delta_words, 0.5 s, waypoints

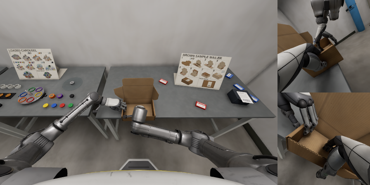R -5 699 344, 0 100 -9, 6 9 99, 82, tips 11 2 134, 24 100 135, 7 100 135, -11 101 131. L -136 686 388, 35 94 1, -93 35 -3, 4, tips 20 -56 131, 25 -76 135, 6 -77 135, -12 -78 132. Base. Head 0 50. Camera 722, 0 77 64, 100 0 0

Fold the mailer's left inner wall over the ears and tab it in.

R right 4 down 12 near 2 tipnear 3 tipleft 1 open 6t500500500i501501500m498512502r500500500 L right 11 down 2 away 1 ccw 1 tipleft 14 open 3t500501500i500499500m500499500r500499500 B500500500
